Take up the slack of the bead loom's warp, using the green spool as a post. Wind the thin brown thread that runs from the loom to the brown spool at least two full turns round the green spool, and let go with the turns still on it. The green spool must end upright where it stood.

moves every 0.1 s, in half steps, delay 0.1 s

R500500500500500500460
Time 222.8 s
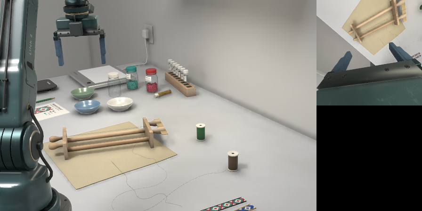C521 R441580552500600500600500498110

R509504495502502499460
R521508487504504499460
R536514477506506498460
R554520467509508498477
R570528458513512497500
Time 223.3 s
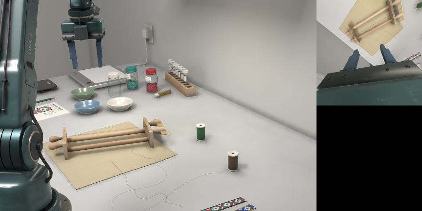C521 R446583549501600503600499495057

R580534452515514495500
R585536448516516494500
R588536448516516494500
R590536449516516494500
R590538449515516493500
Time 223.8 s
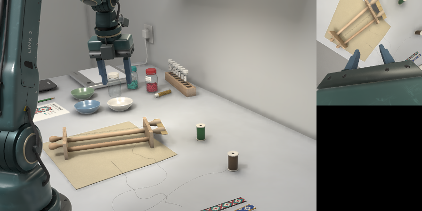C521 R468592536507598517598497481057

R589538450515514493500
R589540453515514495500
R588540456515516495500
R591542456516516494500
R591544459516516494500
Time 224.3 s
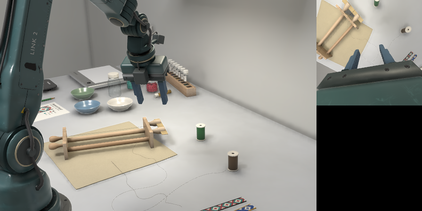C521 R492602523515595529594496467057

R592546460516516494500
R592546463516516494500
R590548467515516495500
R593552473513516494500
R594554477515516493500
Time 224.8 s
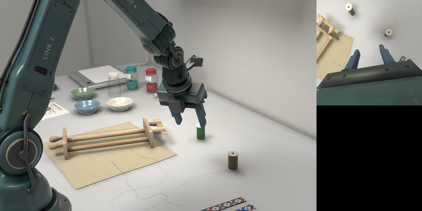C521 R517615513524589540588497453057

R585552485516514494500
R573548493513512497500
R557540499510510497500
R537528503507506496500
R520516504503504497500
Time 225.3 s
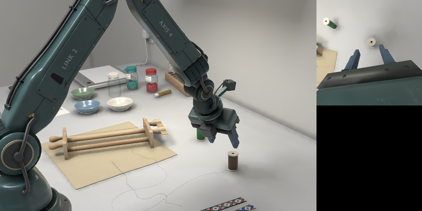C521 R536628511532582547582500443057

R507506502
hold
hold
R500502500
R505510503
R511520509
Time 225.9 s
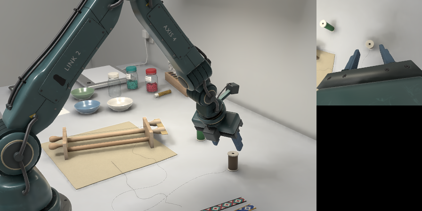C521 R538629511533582547582500442057

R516532518
R518540524
R519544526
R518540524
R513532518
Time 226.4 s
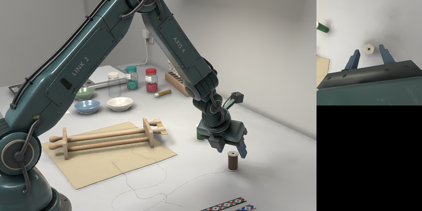C521 R542638516533582547582500442057

R508520512
R505510506
hold
hold
hold
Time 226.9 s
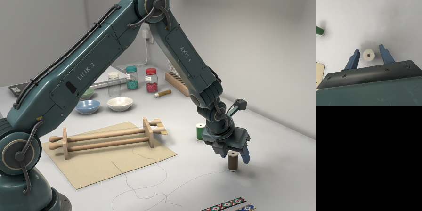C521 R544643519533582547582500442057

R498500501500500500466
hold
hold
hold
hold
hold
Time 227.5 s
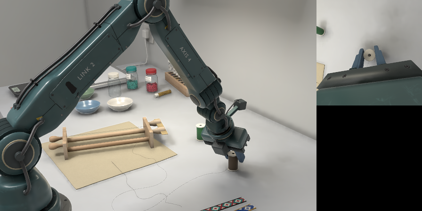C521 R544643519533582547582500442029

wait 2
R500488503
R499476511
R498468531
R496468554
R494472576
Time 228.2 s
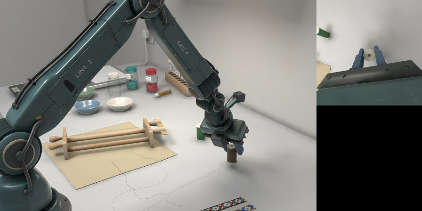C521 R543638523533582547582500442029

R492480594
R491490603
R490496608
R490500608
R492500607
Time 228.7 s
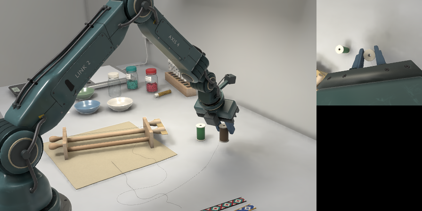C521 R541634549533582546582500442029

R491500603
R490500596
R478500588
R462500578
R440498557
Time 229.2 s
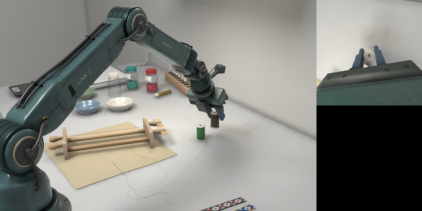C521 R537634575533582546582500442029

R424498534
R418500502
R421500473
R436500444
R460500426
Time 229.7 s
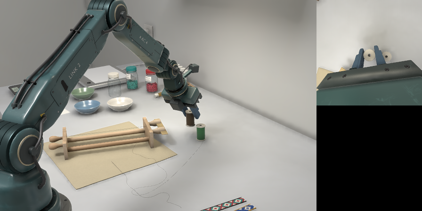C521 R517634577534582547582500442029

R492500417
R522500418
R553500433
R573500456
R583502486
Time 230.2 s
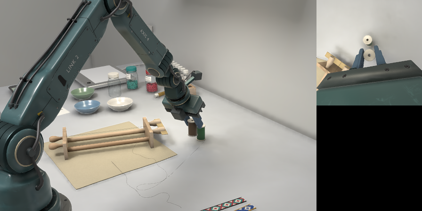C521 R522634558533582547582500442029

R584502515
R569500546
R549500569
R518500582
R491498587
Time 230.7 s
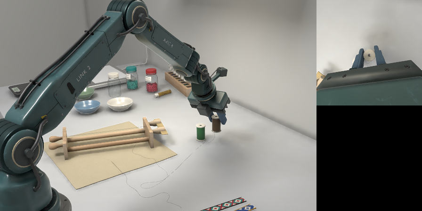C521 R539634567533582546582500442029

R467498584
R453500577
R448500574
R449500576
R447500577
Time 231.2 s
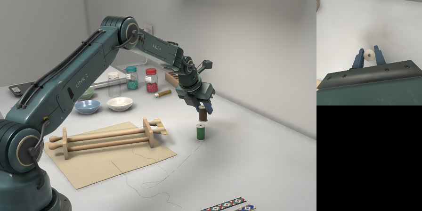C521 R529634589533582546581500442029

R448500574
R448500574
R445500571
R432500550
R425500523
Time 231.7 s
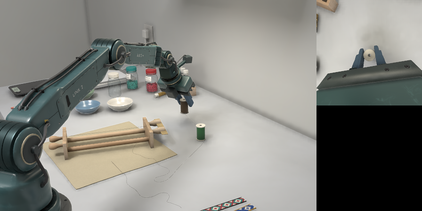C521 R514634608533582546581500442029

R437498488
R457500463
R473500447
R494500431
R516500418
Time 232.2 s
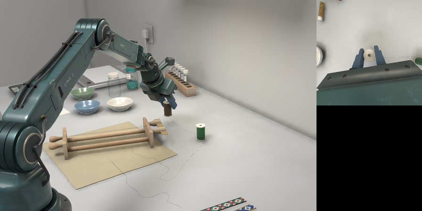C521 R501634601533582547582500442029

R531500413
R534500410
R533500413
R532500414
R533500413
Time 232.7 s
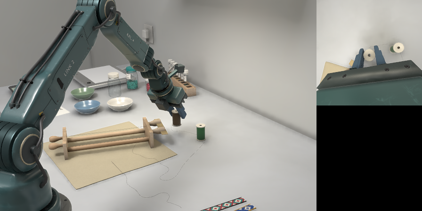C521 R509634578533582547582500442029

R535500415
R543500421
R553502433
R571500454
R581500481
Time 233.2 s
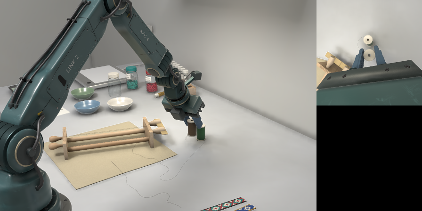C521 R521634558533582547582500442029

R583500513
R572500544
R550500568
R522500581
R490502583
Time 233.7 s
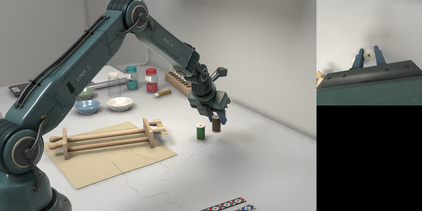C521 R539634567533582546582500442029

R462502575
R436504555
R421508531
R416516506
R420520490
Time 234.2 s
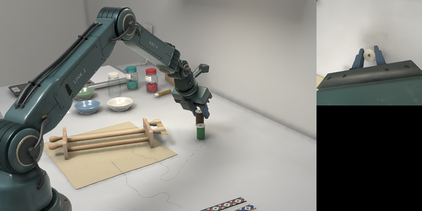C521 R525636581533582547582500442029

R433524486
R448526489
R469526492
R486520496
R496510498
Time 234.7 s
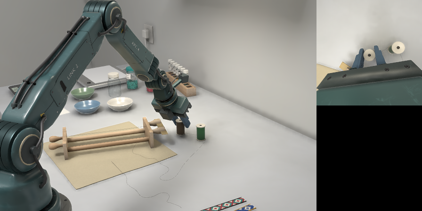C521 R511642579533582547582500442029

hold
hold
hold
R500500500500500500518
hold
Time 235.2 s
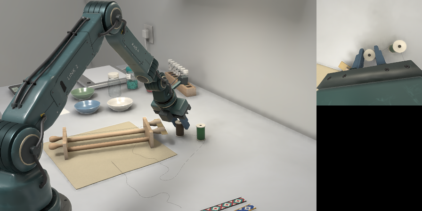C521 R511643579533582547582500442029

hold
hold
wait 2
R496486493
R488470484
R482446476
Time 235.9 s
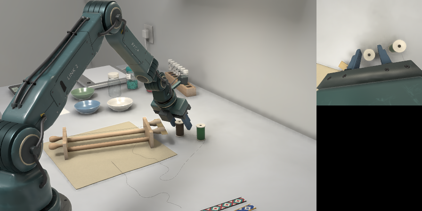C521 R511643578533582547582500442047

R478428469
R480418470
R481418474
R486436481
R492458488
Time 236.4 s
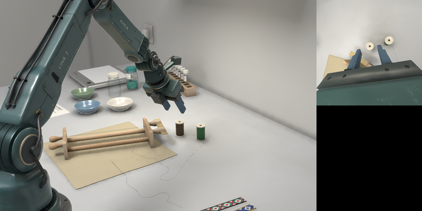C521 R505623571533582547582500442047

R496480495
hold
hold
hold
hold
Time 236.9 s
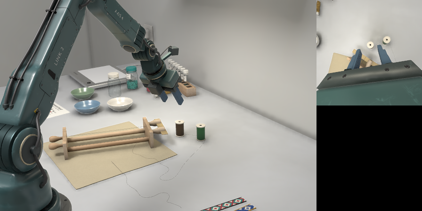C521 R504618569533582547582500442047

hold
hold
hold
hold
hold
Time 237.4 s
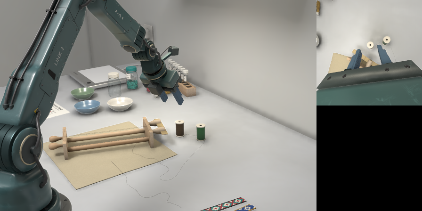C521 R504618569533582547582500442047

done
